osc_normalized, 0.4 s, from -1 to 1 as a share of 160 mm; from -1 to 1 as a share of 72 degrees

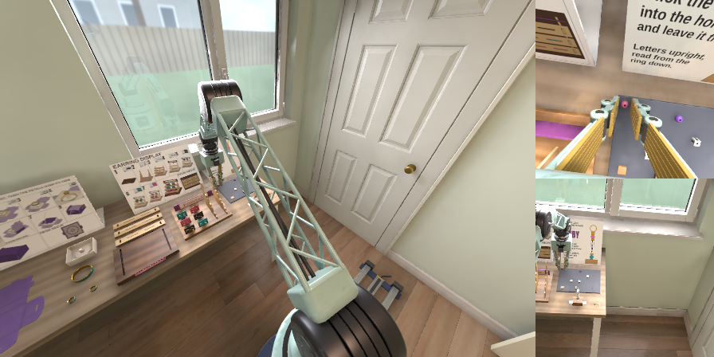R 999 -170 37, 0 0 -100, 1 -100 0, 26. Base. Camera 48 156 790, 62 -50 -60, -62 -78 0

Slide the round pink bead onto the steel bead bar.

[0.002, 0.000, -0.006, -0.003, -0.003, -0.007, 1.00, 0.000, 0.000, 0.000]
